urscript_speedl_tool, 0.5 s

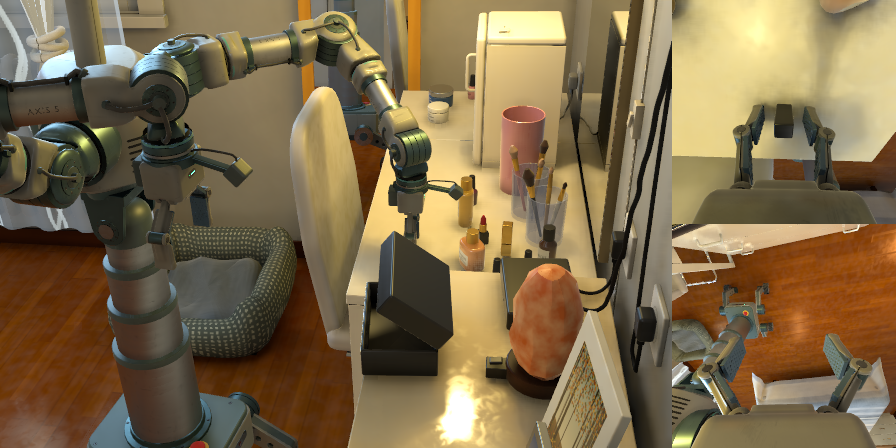R -228 567 920, 0 100 0, -30 0 -95, 96. L 112 941 1507, 0 100 1, -17 1 -99, 50. Base. Camera 1729, -3 51 86, 100 5 0

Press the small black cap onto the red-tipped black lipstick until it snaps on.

speedl(in_tool([0.000, 0.000, 0.000, 0.00, 0.00, 0.00]), a=5) # right
rq_move(0) # right
speedl(in_tool([0.000, 0.001, 0.001, 0.00, 0.00, 0.00]), a=5) # left
rq_move(255) # left
set_base([0.000, 0.000, 0.000])
